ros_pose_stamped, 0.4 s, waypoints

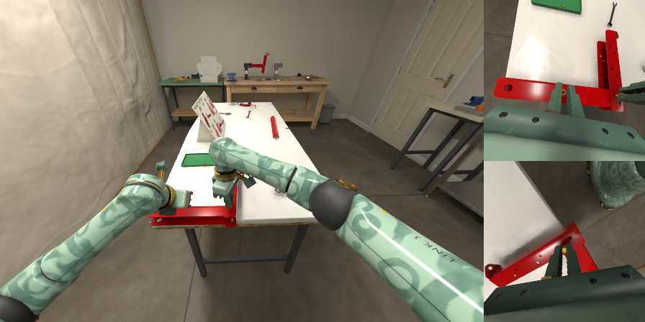R 556 44 89, -1 -3 -100, -94 33 0, 10. L 545 193 113, 62 -9 -78, -10 -99 4, 11. Base. Head 0 35. Camera 178 0 532, 82 0 -57, 0 -100 0
right_pose: {position: {x: 0.5557, y: 0.0439, z: 0.0894}, orientation: {x: 0.577, y: -0.817, z: 0.009, w: 0.015}}
right_gripper: {position: 0.0097}
left_pose: {position: {x: 0.5454, y: 0.1932, z: 0.1127}, orientation: {x: 0.943, y: -0.039, z: 0.328, w: 0.033}}
left_gripper: {position: 0.0111}
base: {forward: 0.0000, left: 0.0000, turn_left: 0.000}
head: {pan: 0.001, tilt: 0.612}

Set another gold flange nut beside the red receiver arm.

right_pose: {position: {x: 0.5548, y: 0.0479, z: 0.0868}, orientation: {x: 0.576, y: -0.817, z: 0.008, w: 0.017}}
right_gripper: {position: 0.0000}
left_pose: {position: {x: 0.5455, y: 0.1932, z: 0.1126}, orientation: {x: 0.943, y: -0.039, z: 0.328, w: 0.033}}
left_gripper: {position: 0.0000}
base: {forward: -0.0001, left: 0.0000, turn_left: 0.000}
